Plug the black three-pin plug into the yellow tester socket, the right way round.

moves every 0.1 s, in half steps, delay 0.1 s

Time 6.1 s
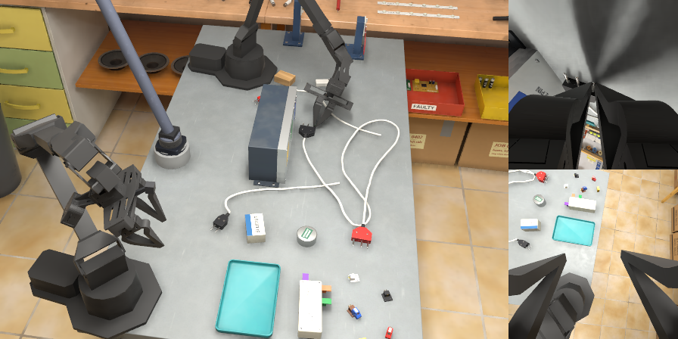C545 R455703415554584496506491401066 L540778578455573449589533469003

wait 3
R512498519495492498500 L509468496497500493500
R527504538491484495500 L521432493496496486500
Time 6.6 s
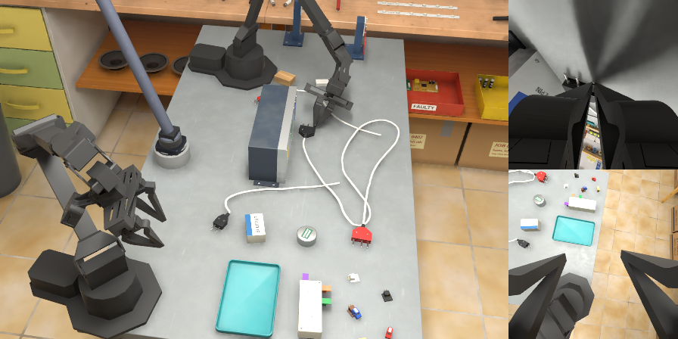C545 R455703415554584496506491401066 L540778578455573448589533469003

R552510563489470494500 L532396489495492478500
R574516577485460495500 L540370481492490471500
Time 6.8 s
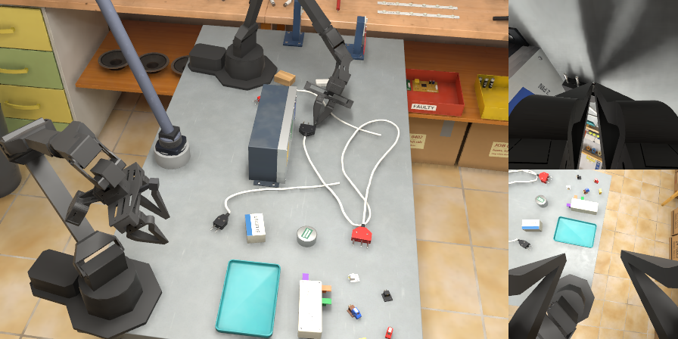C545 R457703418554584496510489401066 L541775579457574449590532471003

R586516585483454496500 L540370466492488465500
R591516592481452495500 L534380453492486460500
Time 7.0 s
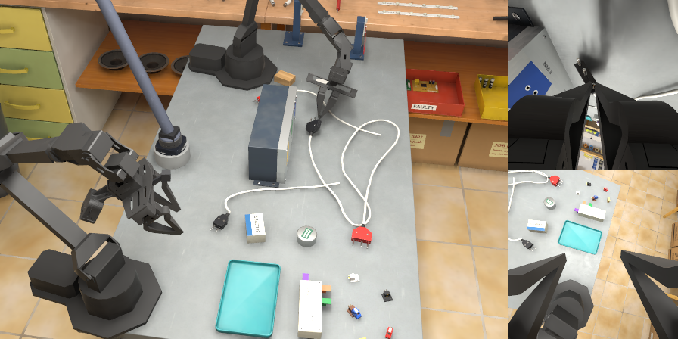C545 R463705424556583500520486403066 L544766577463576446593526474005

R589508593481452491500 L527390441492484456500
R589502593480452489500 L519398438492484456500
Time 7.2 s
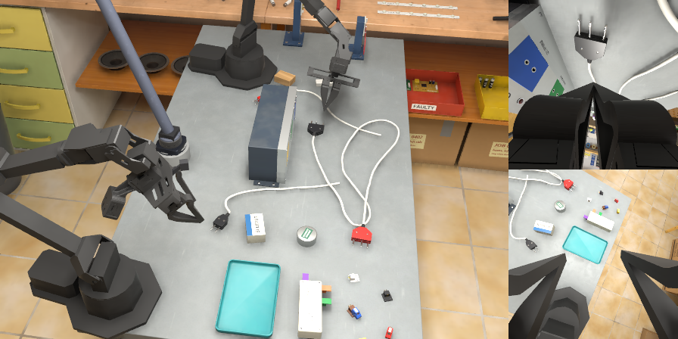C545 R470706432556583503533481408066 L546759574473579445596517478000

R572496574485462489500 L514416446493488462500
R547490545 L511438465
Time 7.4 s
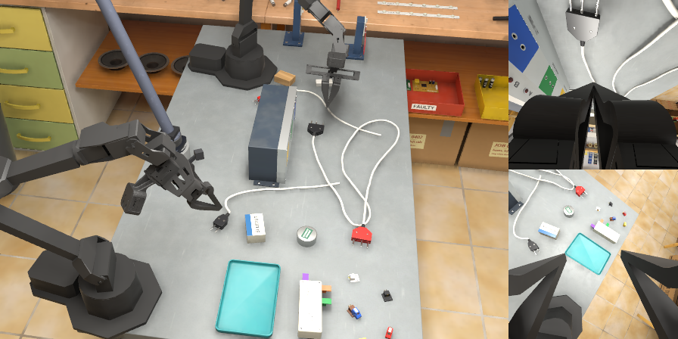C545 R475707437557582506542477412066 L547754571481580443598510481000

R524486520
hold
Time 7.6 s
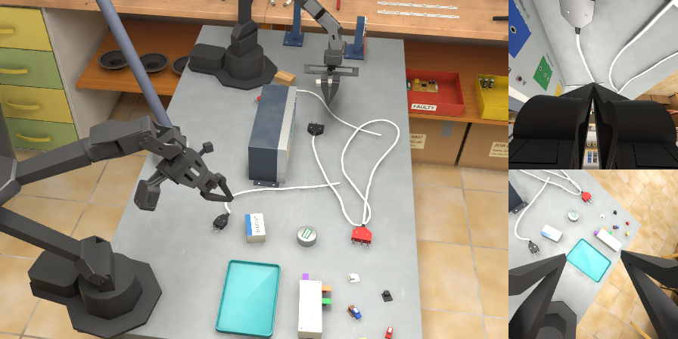C545 R480708443557582508550473418066 L547750567489581443599502483000

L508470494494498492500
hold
